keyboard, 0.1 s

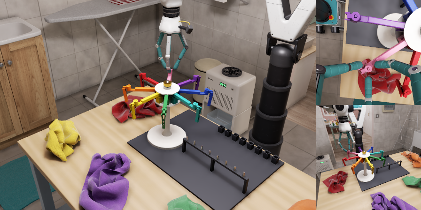R 46 565 1150, 0 100 0, -94 0 -33, 29, tips 0 -20 200, 18 10 200, -19 11 199. Base. Camera 803, 0 54 84, 100 0 0

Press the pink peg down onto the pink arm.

> f2 x10 thumb 0 1 -1 index -1 -1 -1 middle 1 0 -1
